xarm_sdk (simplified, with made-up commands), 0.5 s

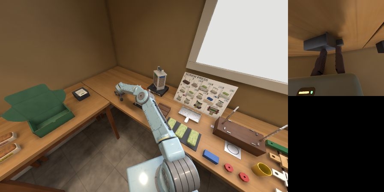R 866 188 47, 60 22 -77, -35 94 -1, 24. Base. Head -17 41. Camera 20 159 706, 72 -22 -66, -30 -95 0
arm.set_servo_cartesian([865.7, 187.8, 46.7, -179.4, 39.9, -159.4])
arm.set_gripper_position(287)
base.move(0.0, 0.0, 0.0)
head.move(-17.4, 41.2)

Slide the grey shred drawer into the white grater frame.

arm.set_servo_cartesian([878.9, 188.5, 30.2, -179.4, 40.0, -159.4])
base.move(-0.1, 0.0, 0.0)
